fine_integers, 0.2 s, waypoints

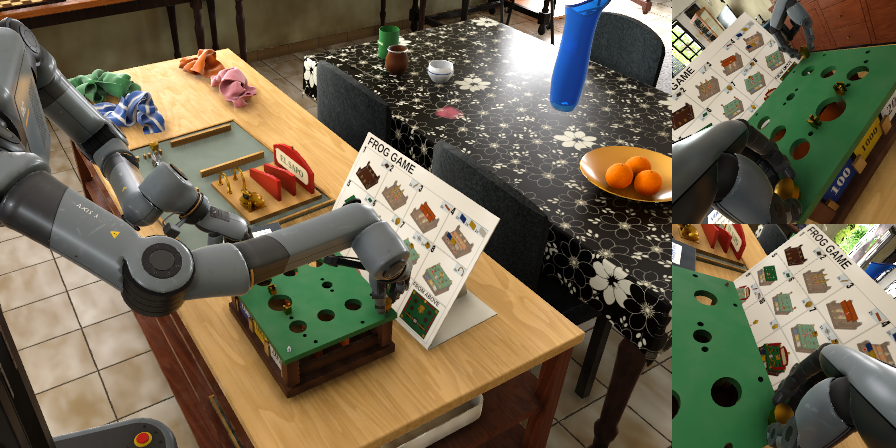R 681 -245 133, -1 -1 -100, 59 81 -2, 17, tips 17 30 123, 25 63 125, 6 64 124, -13 41 59. L 428 -54 133, 1 0 -100, -99 11 -1, 17, tips 17 -31 123, 25 -64 125, 6 -63 124, -13 -40 60. Base. Camera 326 -1125 983, 23 78 -58, 96 -29 -1
68131,-24488,13347,-9661,-29787,229,1747,1688,2965,12317,2496,6301,12454,560,6422,12446,-1331,4064,5882,42786,-5352,13253,-20908,23341,-24,1659,1682,-3052,12276,2509,-6442,12468,560,-6281,12445,-1323,-4015,6050,0,0,0

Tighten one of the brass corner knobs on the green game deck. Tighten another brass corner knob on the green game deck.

68153,-24490,13227,-19528,-24558,81,282,1874,4337,11914,2397,5409,12253,560,5737,12134,-1340,4233,5654,42692,-5277,13252,-11797,29122,-34,186,1815,-3923,12085,2411,-5772,12280,560,-5701,12265,-1323,-4115,5750,-6,13,-5
